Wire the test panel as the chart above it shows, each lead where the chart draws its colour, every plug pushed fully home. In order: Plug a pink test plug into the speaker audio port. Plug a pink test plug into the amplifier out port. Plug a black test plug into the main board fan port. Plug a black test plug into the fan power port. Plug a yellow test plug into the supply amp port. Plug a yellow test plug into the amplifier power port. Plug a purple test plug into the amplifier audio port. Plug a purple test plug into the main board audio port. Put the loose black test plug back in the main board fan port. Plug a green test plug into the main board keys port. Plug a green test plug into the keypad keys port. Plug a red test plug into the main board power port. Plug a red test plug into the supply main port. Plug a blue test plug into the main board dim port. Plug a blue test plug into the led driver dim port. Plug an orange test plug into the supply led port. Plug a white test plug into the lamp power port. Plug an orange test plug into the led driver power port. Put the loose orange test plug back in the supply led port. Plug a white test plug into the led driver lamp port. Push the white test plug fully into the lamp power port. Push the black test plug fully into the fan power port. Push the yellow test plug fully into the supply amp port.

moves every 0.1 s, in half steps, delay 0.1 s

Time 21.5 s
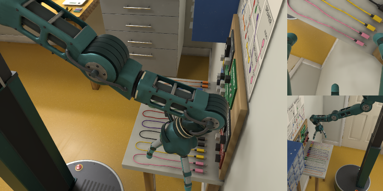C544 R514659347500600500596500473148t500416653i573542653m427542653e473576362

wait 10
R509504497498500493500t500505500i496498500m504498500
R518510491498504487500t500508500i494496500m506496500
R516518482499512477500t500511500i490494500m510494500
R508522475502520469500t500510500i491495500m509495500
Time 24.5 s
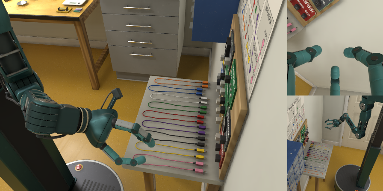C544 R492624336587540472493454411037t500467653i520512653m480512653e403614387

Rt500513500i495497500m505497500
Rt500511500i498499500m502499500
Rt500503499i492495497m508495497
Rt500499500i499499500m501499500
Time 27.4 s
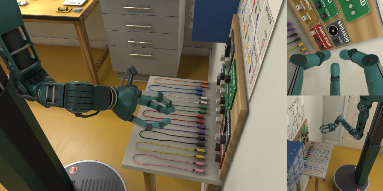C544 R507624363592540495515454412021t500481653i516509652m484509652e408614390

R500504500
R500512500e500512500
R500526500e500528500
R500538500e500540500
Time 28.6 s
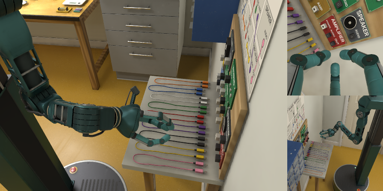C544 R507647363592540495515454412021t500481653i516509652m484509652e408635391

R500540500e500542500
R500540500e500542500
R500540500e500542500
R500542500e500542500
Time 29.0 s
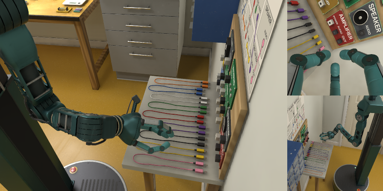C544 R507654363592540495515454412021t500481653i516509652m484509652e408644391

R500540500e500542500
R500540500e501542498
R500532500e504542498
R500520500e504534498
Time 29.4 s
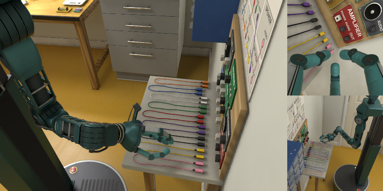C544 R507663363592540495515454412021t500481653i516509652m484509652e408653391

R500508500
hold
hold
hold
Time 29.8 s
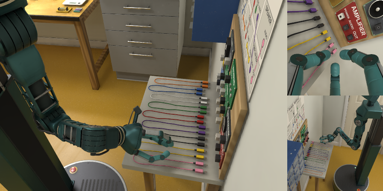C544 R507664363592540495515454412021t500481653i516509652m484509652e409655390

R503502499t500501500i499500500m501500500
R513504499501508506500t500503499i497498499m503498499
R525510497501514513500t500508496i490494495m510494495
R540518497503520518500t500502499i497498499m503498499
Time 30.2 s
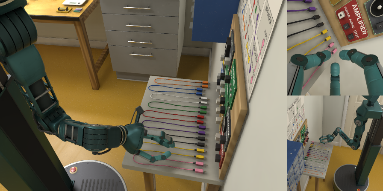C544 R510666362589544490512455412014t500485651i513508651m487508651e410655389

R551528494503520518500t500506498i492496496m508496496
R550536491501514513500t500498501i501501501m499501501
R544538490502508508500t500497502i504503502m496503502
R531530491
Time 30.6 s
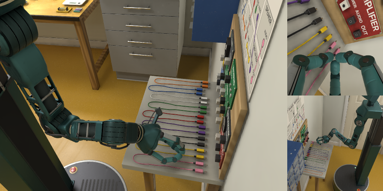C544 R520673361583553481507457410009t500486651i510506650m490506650e417654385

R519520496500500500500
R508510498i502501501m498501501
Rt500499500
hold
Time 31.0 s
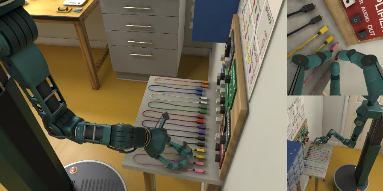C544 R522675360583553481507457410017t500483652i514508652m486508652e419654384

hold
R506506499
R514510497
R524516496
R529518495
R529516495
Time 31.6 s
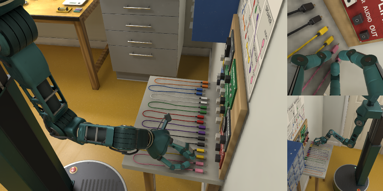C544 R526678359583553481507457410017t500483652i514508652m486508652e422654383

R529510495
R525506494
R519502496
R511502497
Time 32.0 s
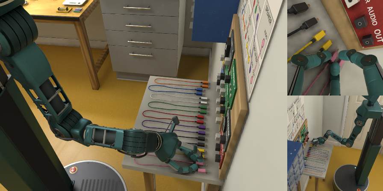C544 R532680358583553481507457410017t500483652i514508652m486508652e427653381

R506502499t500502500i498499500m501499500
R503504499t500502499i498499499m502499499
R503506499t500504499i495497498m505497498
R500506500t500504500i497498500m503498500
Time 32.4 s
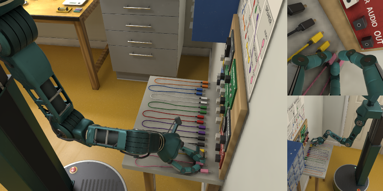C544 R532680358583553481507457410014t500485652i513507652m487507651e427653381

R500508500t500499501m498501501
Rt500499500i500500501m499501501
Rt500504498i497498498m504498498
R502508501502500501500t500506498i494497497m507496497
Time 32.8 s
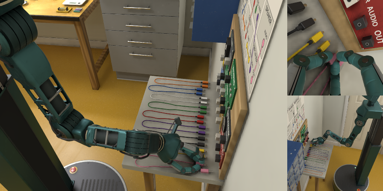C544 R532680358583552481507457410011t500485652i510506652m488507652e427653381

hold
hold
R499502502
R495494504
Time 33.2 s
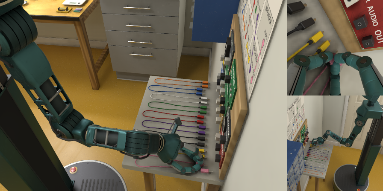C544 R532680358583553481507457410006t500486652i505503649m489507652e427653381

R490480505t500506498
R483466504t500505498i501500500
R485468502t500504498i502501501m504498498
R493484500
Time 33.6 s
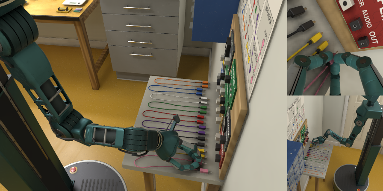C544 R530676359583553481507457410006t500486653i505503649m488507652e426653381

Ri502501501
hold
hold
hold
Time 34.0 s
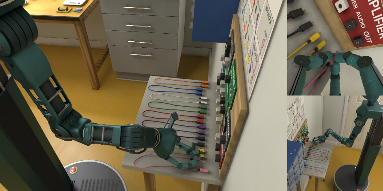C544 R530675359583553482507458410007t500486652i507504650m488507652e426653381

R494490501
R489476503
R482454503
R479432503
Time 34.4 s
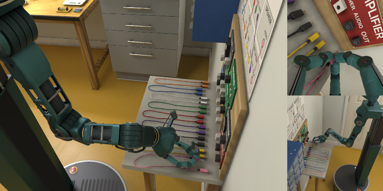C544 R527669359583553482507458410008t500486652i507504650m488507652e425653381

R486410500
R495398497500498500500
R509402494
R520418491i499499500m506497498
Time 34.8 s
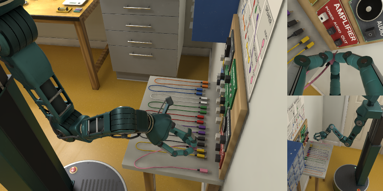C544 R526649358583553482508458410008t500486652i507504650m488507652e433651377

R531444491i499500500m505497498
R537470490t500503499
R533488492i501500500
R525496494
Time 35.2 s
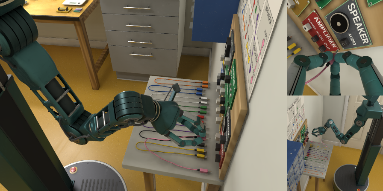C544 R533641357583553482508458410007t500486653i507504650m488507652e442647373

hold
hold
R500500500
hold
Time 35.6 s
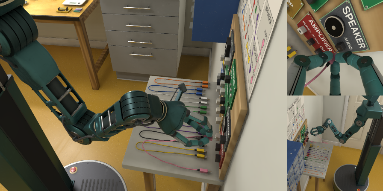C544 R534641356583553482508458410008t500486653i507504650m488507652e443647372

hold
hold
hold
R504500498500498500500
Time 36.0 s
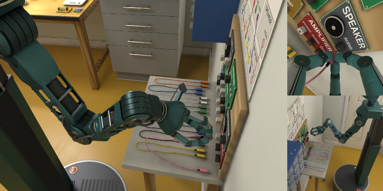C544 R534641356583553482508458410008t500486653i507504650m488507652e443647372

R507500497
R509500496
R508500498
R507498500
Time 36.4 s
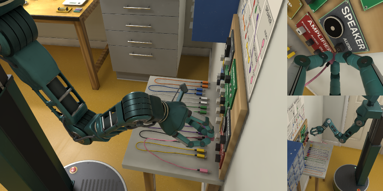C544 R536641356583553483509458410008t500486653i507504650m488507652e445646372

R507498500
R506500499
hold
hold
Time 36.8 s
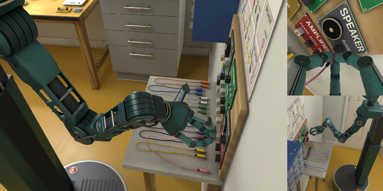C544 R537641356583553483509458410008t500486653i507504650m488507652e445646372

R506500499t500505498i498499499m505497497
R511500497t500509496i494497497m510494495
R514500497t500512494i490494494m514492492
R514500497t500513494i490494494m515491491
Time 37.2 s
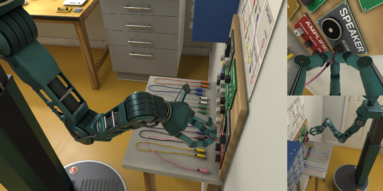C544 R538641355583553483509458410005t500487652i504503649m489506652e446645371

R514502497t500514493i492495494m517490489
R517502496i495497496
R518502495
R519502496m516490490
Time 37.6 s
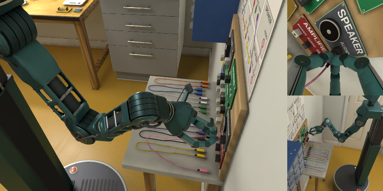C544 R539641355583553483509458410001t500487652i500500646m489506651e447645371

R518502495
hold
hold
hold
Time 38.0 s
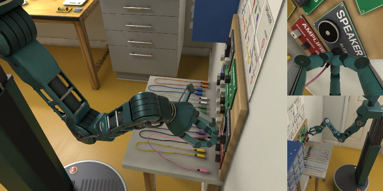C544 R540641355583553483509458410001t500487652i500500646m489506651e448644371

R509502496
R507502497t500510495i497498498m512492493
R504500498t500504498i499499499m504497498
R498498499t500499500i501500500m499500500
R489492503t500499500i501501500
R475486506t500499500i502501501m499501500
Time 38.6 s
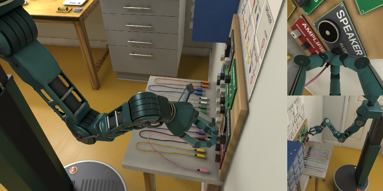C544 R539641355583553483509458410003t500485653i501500646m488507652e447645371

R451486510t500498499i503502500m499501499
R429494512t500496500i505503501m497502500
R414514512i509505503
R410538512t500503500i507504506m501500501
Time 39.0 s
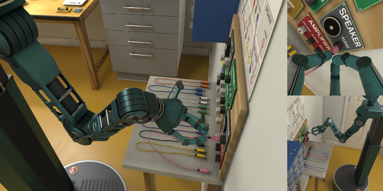C544 R528639357583553483508457410010t500482652i504503647m486508651e438649373

R417566504t500505500m503498501
R434586496500502500500t500505500
R460594489t500505500i498499501m504498500
R487592487t500501499i498499499m502499499
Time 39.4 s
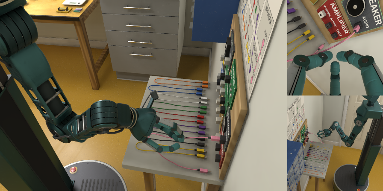C544 R512654357583553482508458410010t500487652i511506652m488507653e419654383

R518580486t500506497i492495496m508495496
R542566486t500501500i498499499m502499499
R554552489t500506498i493496496m507496496
R552542493t500509496i489493493m511493493
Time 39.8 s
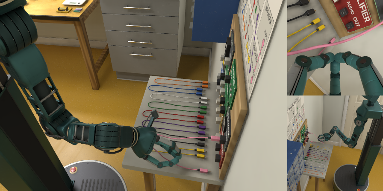C544 R517670354583553482508458410002t500490651i507504651m492505651e419654383

R540528497t500500501i502501501m499501501
R526514500t500501500i498499500m502499500
R513506501t500506497i491495495m508495495
Rt500501500i499500500m501500500
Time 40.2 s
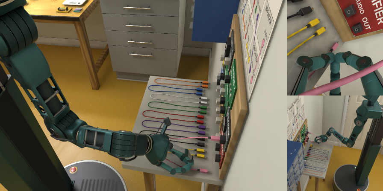C544 R524675354583553482508457410000t500492652i506504651m493504651e423654381

Rt500499501i502501501m499501501
hold
R502498501
R511494497
R522492495t500497500i503502501m497502501
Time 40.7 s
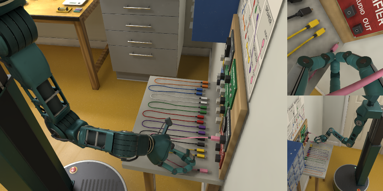C544 R525675354583553482508458410003t500490653i508505652m492505652e424653381

R534492491500502500500t500495500i504502501m496502501
R541494491t500497500i503501500m498501500
R535504494t500494500i506503500m494503500
R522514495t500495500
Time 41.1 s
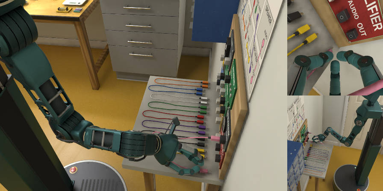C544 R533674352583553481507458410011t500486653i512507652m489507652e430652378

R509520496t500495500m495503500
R503522499
R500520500i501501500
R500516500t500503500i497498500m502499500
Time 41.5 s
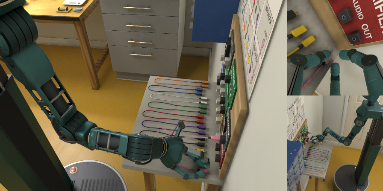C544 R534678351583553481507458410021t500481653i516509653m484509652e431652378

R500512500t500505500i496498500m504498500
R499508502t500505500i495497500
R497506501t500505500i495497500m504498500
R497508501t500502500i498499500m501500500
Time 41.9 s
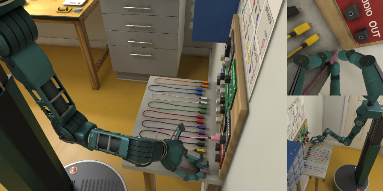C544 R534680351583553481507457410012t500486653i511507653m487508653e430652378

Rt500503498i496498497m504498498
Rt500505497i494497496m507496496
hold
Rt500506498i496498498m507496497
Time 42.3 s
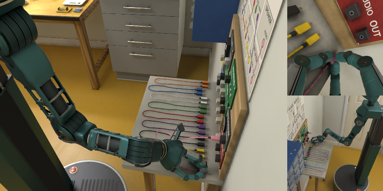C544 R534680351583552481507457410006t500487652i506503650m488507652e430652378

R499504502
R494496501
R492486502
R487470501t500505498i500500501m506497497
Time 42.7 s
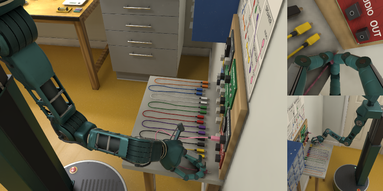C544 R533679352583553481507458410005t500487653i504502649m488507652e430652378

R486464503t500503498i502501501m504498498
R489476503
Ri502501501
hold
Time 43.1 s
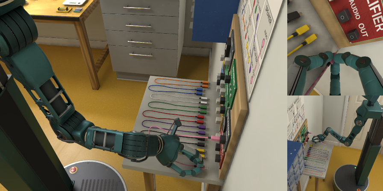C544 R531674352583553481507458410006t500487652i506503650m488507652e429652378

hold
hold
R500498500
R496494502
